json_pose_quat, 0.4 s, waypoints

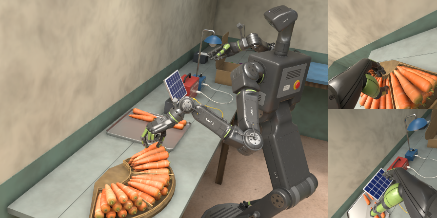R 415 10 388, 30 82 -49, 86 -45 -24, 96, tips 15 -12 123, 21 106 124, 4 106 125, -13 107 122, -28 104 102. L 122 650 157, 3 9 -99, -46 -88 -10, 33, tips 14 -23 124, 24 -71 125, 6 -71 125, -10 -41 66, -21 -39 59. Base. Camera -881 1528 915, 67 -62 -41, -64 -76 9
{"right": {"position": [0.415, 0.010, 0.388], "rotation": [0.345, -0.767, -0.393, -0.370], "gripper": 0.096, "thumb": [0.015, -0.012, 0.123], "index": [0.021, 0.106, 0.124], "middle": [0.004, 0.106, 0.125], "ring": [-0.013, 0.107, 0.122], "little": [-0.028, 0.104, 0.102]}, "left": {"position": [0.122, 0.650, 0.157], "rotation": [0.050, -0.970, 0.237, -0.005], "gripper": 0.033, "thumb": [0.014, -0.023, 0.124], "index": [0.024, -0.071, 0.125], "middle": [0.006, -0.071, 0.125], "ring": [-0.010, -0.041, 0.066], "little": [-0.021, -0.039, 0.059]}, "base": [0.000, 0.000, 0.000]}

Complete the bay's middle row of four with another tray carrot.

{"right": {"position": [0.415, 0.010, 0.389], "rotation": [0.345, -0.768, -0.394, -0.370]}, "left": {"position": [0.194, 0.574, 0.161], "rotation": [0.133, -0.894, 0.429, 0.003], "ring": [-0.010, -0.041, 0.065]}}
